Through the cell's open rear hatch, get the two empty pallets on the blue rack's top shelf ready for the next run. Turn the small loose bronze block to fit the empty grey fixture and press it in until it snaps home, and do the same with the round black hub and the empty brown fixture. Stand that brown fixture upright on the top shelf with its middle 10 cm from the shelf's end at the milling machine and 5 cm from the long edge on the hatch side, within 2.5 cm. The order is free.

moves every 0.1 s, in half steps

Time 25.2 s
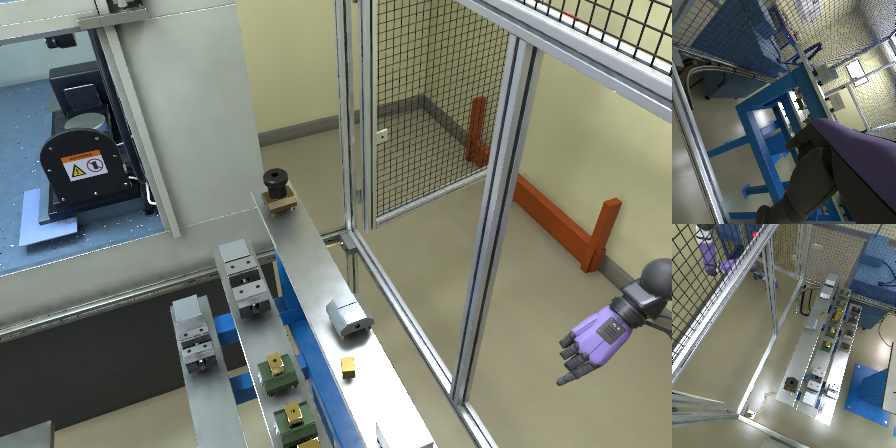C541 R604730400469594517429490430051t515499622i515595621m506536587r491531579l482532570e699699461

hold
R477494497497504500500t500505500i500495501
R453486496496508499500t500512500i500489502
R426476495494510497500i500489502
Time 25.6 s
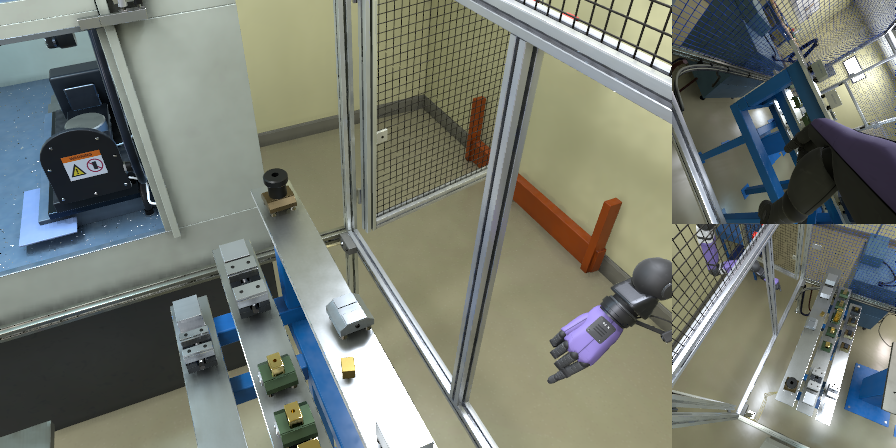C541 R597728399471594516426489433040t515507622i515588622m506536587r491531579l482532570e696700457

R412470495491512497500t500510500i500490501
R400468494490516499500t500506500i500489500
R395466493490516499500t500505500i500495500
R394466491491516497500t500505500i500497500
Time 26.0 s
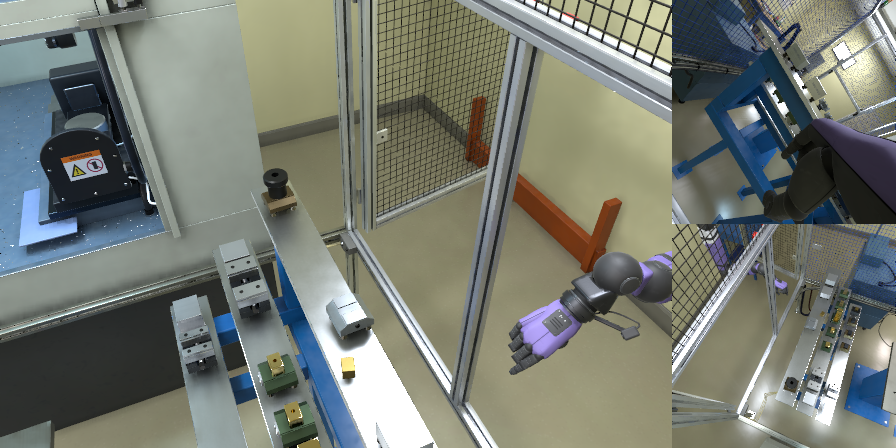C541 R576721397474596513419486443026t515515622i516577623m506536587r491531579l482532570e682702444

R394466494491516497500t500506500i500497500
R395466493490516499500t500500499i500493499r500500499l500501500
R397466494490516499500t501514496i502477496m500499497r500499496l501500498
R395464493490516499500t500501500i499500500m500500501r500500499l500500501
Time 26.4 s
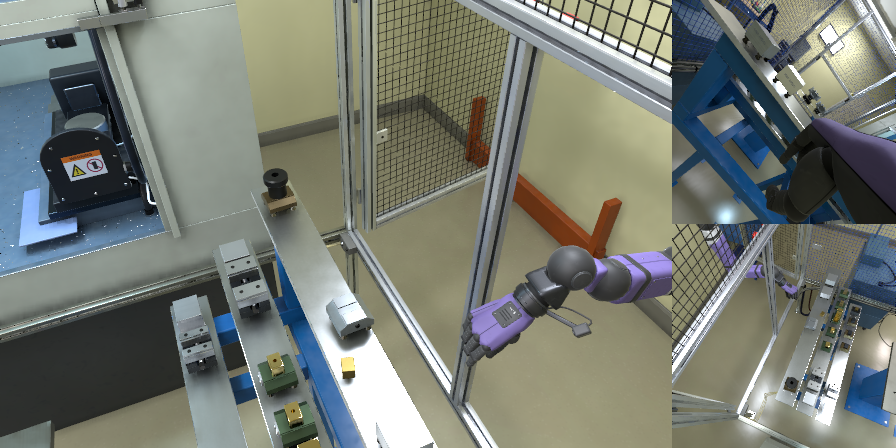C541 R553714396477597509413484454010t516524620i516563621m506536585r491531577l482532569e661699434

R394464491490516499500i499507501m500500501l500500501
R395466493490516499500t500496502r500500501
R395466493490516499500t500499500
R395466493490516499500
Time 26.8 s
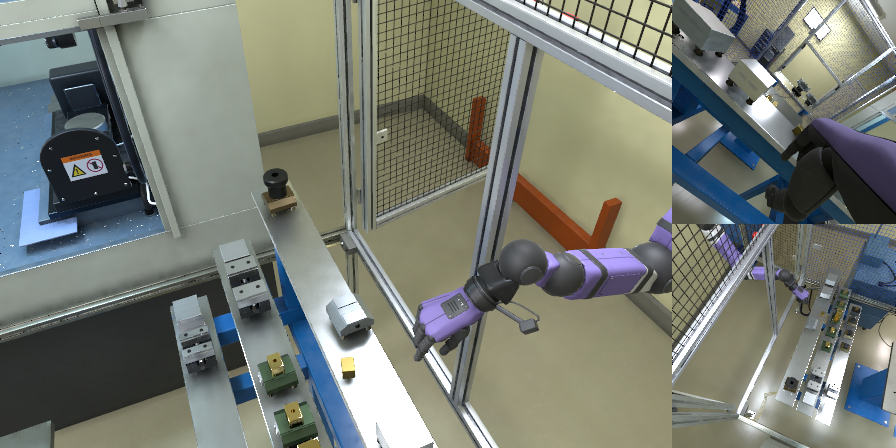C541 R530706394480598504407483466019t515521622i515574623m506536587r491531578l482532570e641691428

R395466493490516499500
R395466493490516499500
R397468494490516499500
R411470494492514500500
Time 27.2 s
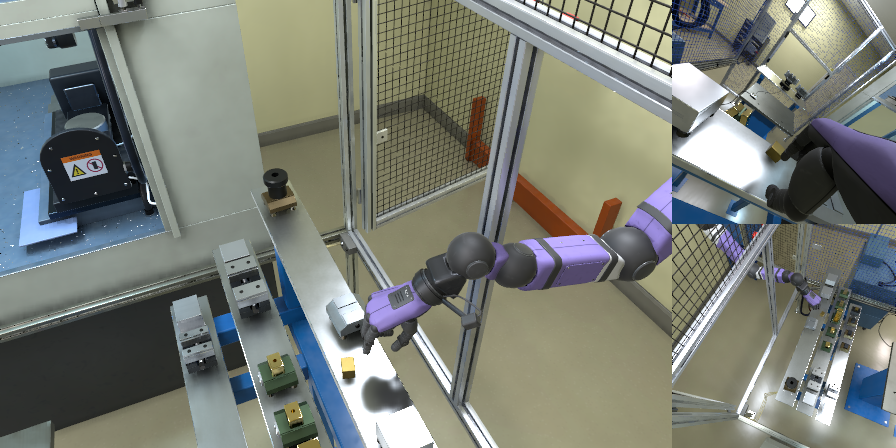C541 R508699392482598500404483479019t515521622i515574623m506536587r491531578l482532570e622677423

R428476494493512499500
R449484495496508499500
R463488498497506500500
R484498499
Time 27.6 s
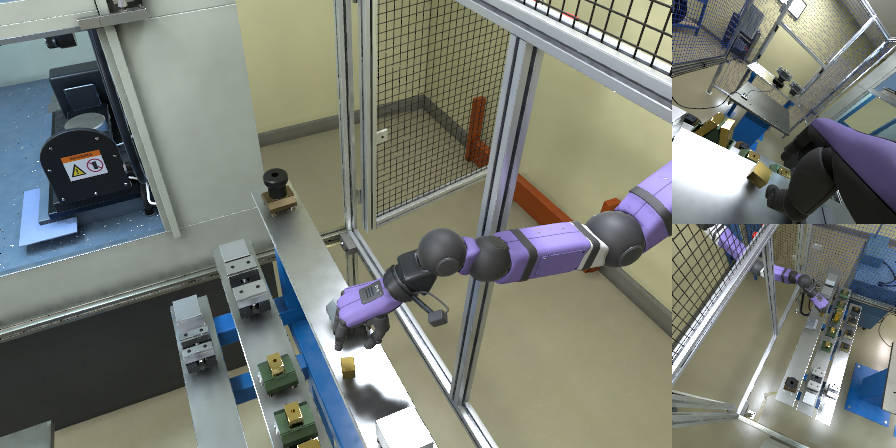C541 R498696391483599498403483485019t515521622i515574623m506536587r491531578l482532570e612665421

R494500500
hold
hold
R491508497
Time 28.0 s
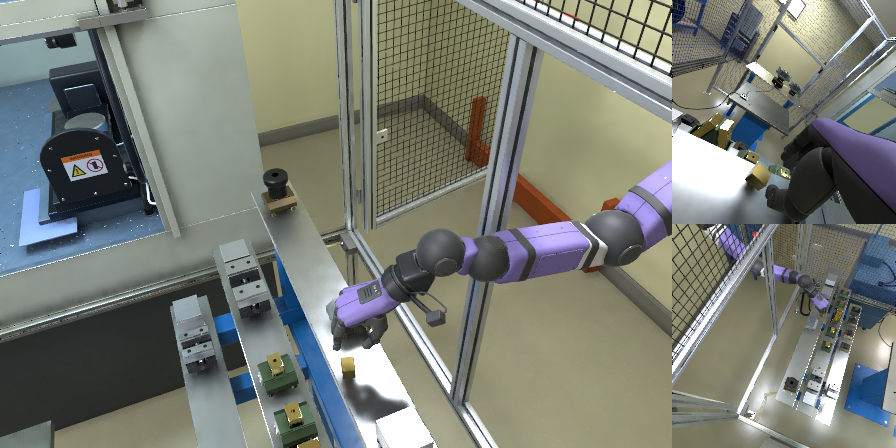C541 R497696391483599498403483485019t515521622i515574623m506536587r491531578l482532570e611665421

R483518495
R482528493
R489540492499502501500
R494540492
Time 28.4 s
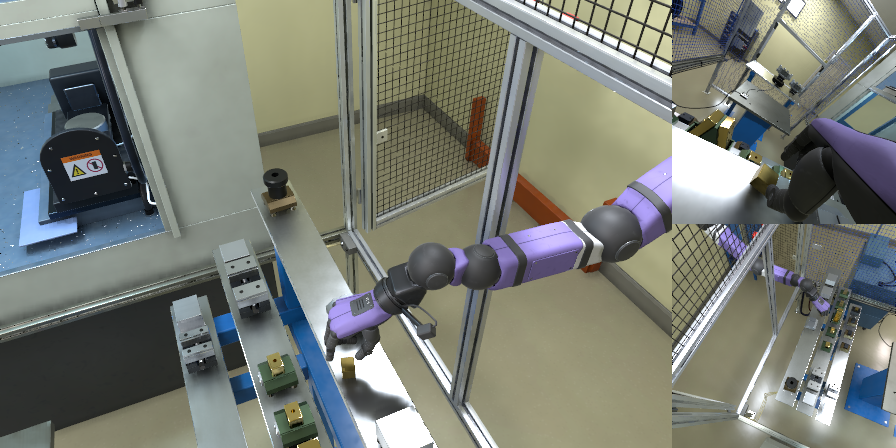C541 R494703389483598497403483486019t515521622i515574623m506536587r491531578l482532570e609662420

R499534493500500500500
R500522497
R501514499
R500508500
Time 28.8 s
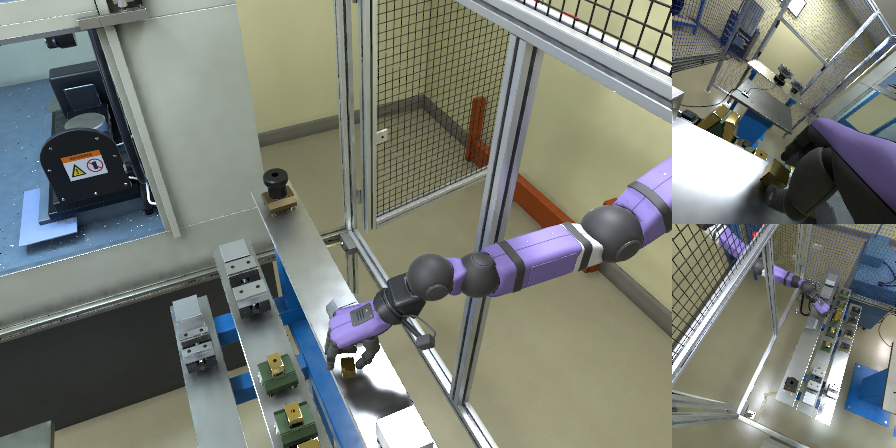C541 R494708389483598498403483485019t515521622i515574623m506536587r491531578l482532570e609661420

hold
hold
hold
Rt500504500i500495500
Rt500512500i501488499
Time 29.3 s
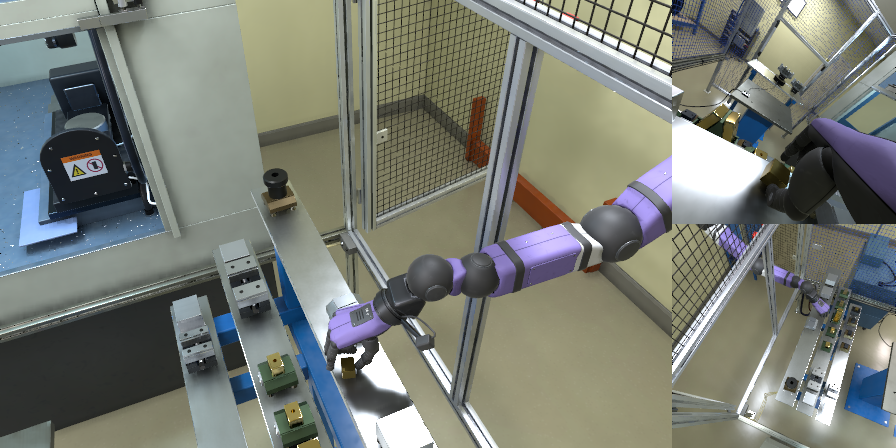C541 R494708389483598498403483485016t515523622i515572623m506536587r491531578l482532570e609661420

Ri501487499
R500500500t500501500i500498500r500500499
Rt500502498i500497499m500499497r500499497l501500498
Rt501508496i501491498m500498496r500499496l502499496
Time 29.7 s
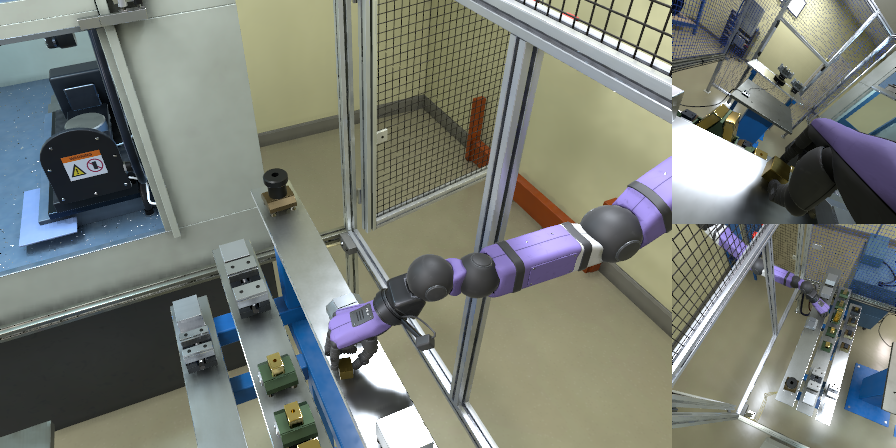C541 R494708389483598497403483485008t515527622i515566623m506536586r491531578l482532570e609661420

Rt501509497i501490498m500498496r500499496
Rt501510497i502490498m500498496r500499496l502499496
Rm500498496r500499496l501499496
Rt501511497i502490498m500499496r500499496l501499496
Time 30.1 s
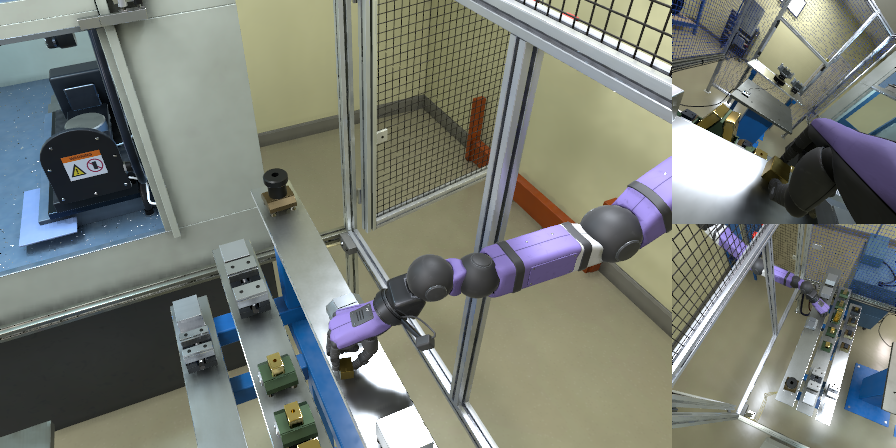C541 R494708389483598498403483485004t515529621i516563622m506533580r492530573l483530563e609661420

Ri501490498m501499496r500499496l501500496
R500498500m501499496r500499496l501500497
R503486500500506500500t501512497i501489497m500499496r500499496l501500497
R507476501500512500500t501514497i501487497m500499496r500499496l500500498
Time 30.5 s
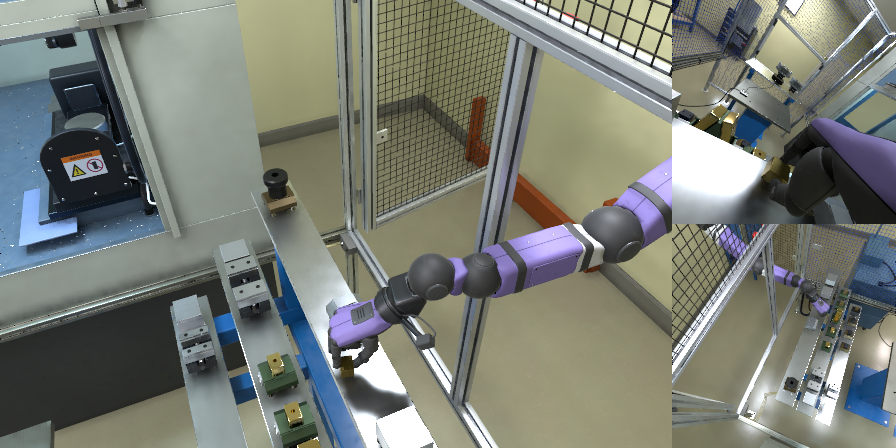C541 R494706389483598498402483488004t515528621i516563622m507532576r492528568l484530559e609661420

R511478503500520500500
R514488505500530500500m500500497r500500496l500501499
R518494504500536500500
R520498505500538500500t502516495m500501498l500501499
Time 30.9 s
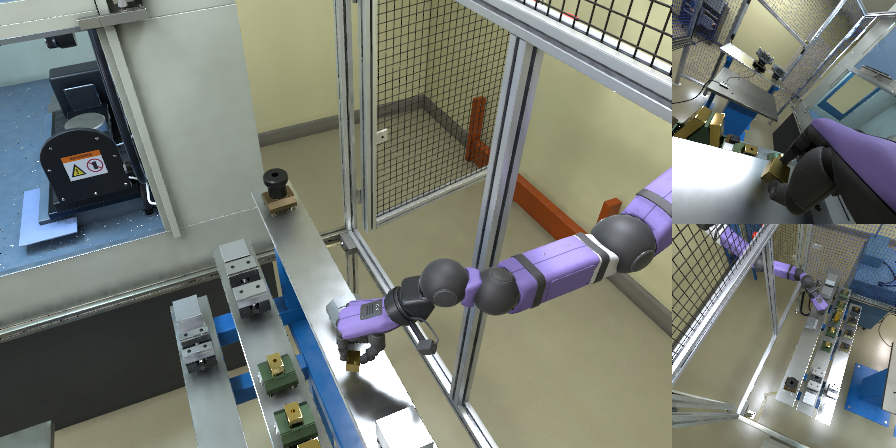C541 R498704390483598501402483510004t515528622i516562622m507532572r492528565l483531557e611661414

R521500507501538499500
R520500505501538499500m500501498r500501498
R516500504501534501500
R514504505503528500500
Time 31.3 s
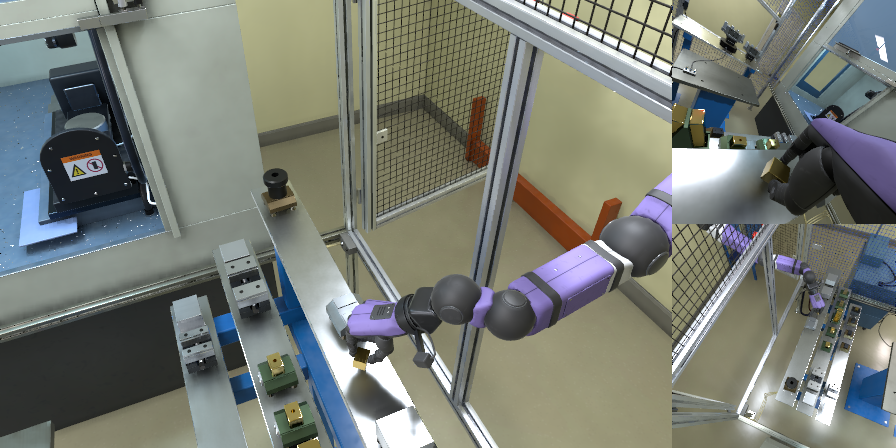C541 R502705392483598506408482535004t515528622i516562622m507533570r492529564l483531556e611655406

R510512504501518499500
R503514500500510500500
R503516503
R500508500
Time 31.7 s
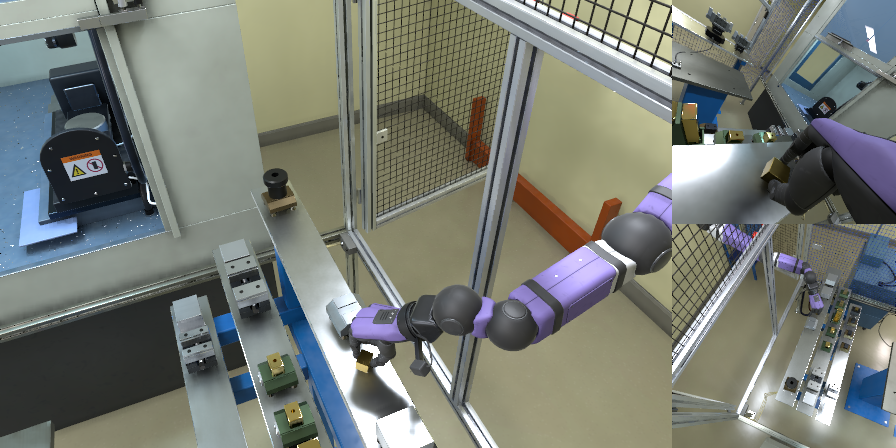C541 R503707392484598507410482541004t515528622i516562622m507533570r492529564l483531556e610651403

R500506500
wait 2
Rt502512496i501492498
R500500500t501504499i501497499
R500498500t500499500i500501500r500501500
R500496500t500498500i500502500r500500501
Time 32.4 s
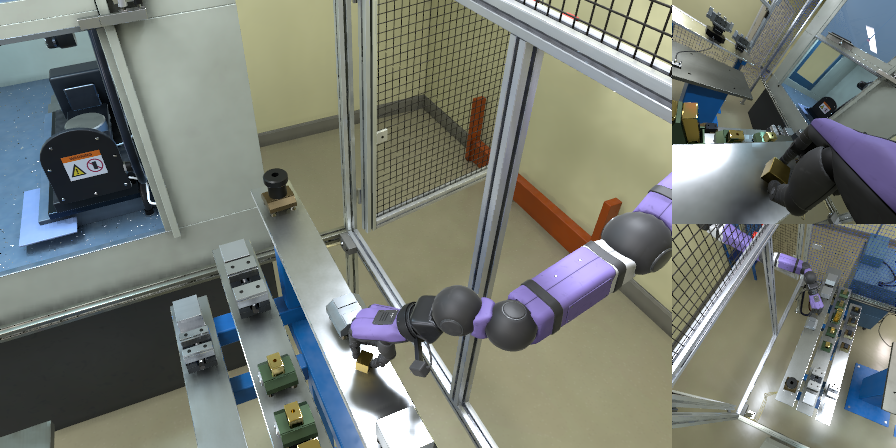C541 R503707392484598507410483541006t515527622i516563622m507533570r492529564l483531556e610651403

R500492500t500497500i499503501r500499500
R500488500t500496500i499504501r500500499
R500478500t500491500i499513501m500500506r500500503l500499505
R500468500t500495500i499511501m500501506l500500509
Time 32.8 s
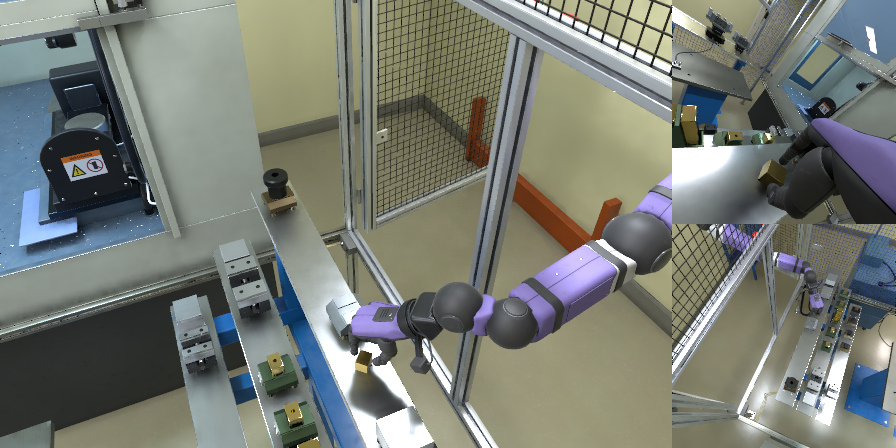C541 R503705392484598507410483541014t515522622i515569623m507533572r492529565l483531557e610651403

R500466500i500507500m500502508r499501509l500500506
R500472500m500501504l500501508
R500484500m499500507r499501506l500501506
Rm499501506l500501506
